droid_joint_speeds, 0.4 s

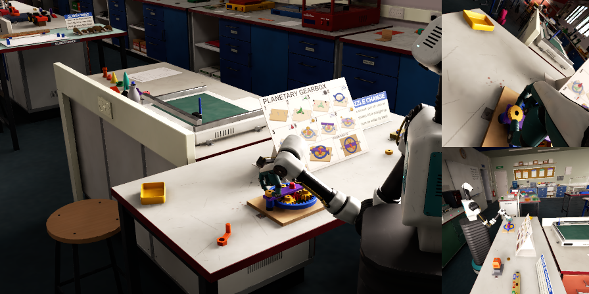R joints 16 5 112 -21 -100 38, 456 -327 68, 0 0 -100, 68 -73 0, 15, tips 13 26 107, 17 66 109, 6 45 63, -10 43 56, -22 42 51. Torso joints 419. Base. Camera 169 1209 885, 26 -89 -38, -96 -27 -3

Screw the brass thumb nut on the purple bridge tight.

[-0.04, 0.05, 0.05, 0.09, 0.04, -0.06, 0.79, -0.024, -0.060, 0.024, -0.011, 0.057, 0.025, 0.000, 0.000, 0.000, 0.000, 0.000, 0.000, 0.000, 0.000, 0.000, 0.000, 0.000, 0.000, 0.000]
